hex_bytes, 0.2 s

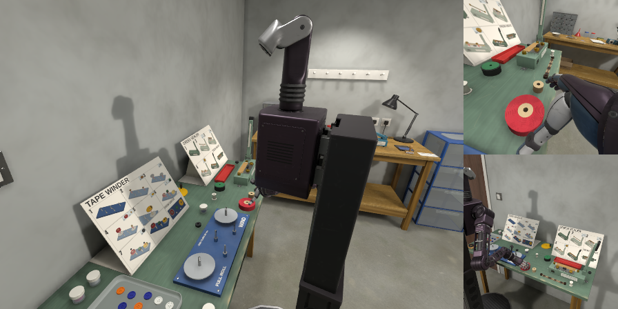R 112 625 954, -52 83 20, 36 0 93, 81, tips 13 -27 93, 18 105 94, 3 106 94, -10 106 92, -25 102 73. Base. Camera 686, 0 38 93, 100 -1 0

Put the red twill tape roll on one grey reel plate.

7F08098017F7802833000800800800800800800800800800800800800800800800800800800
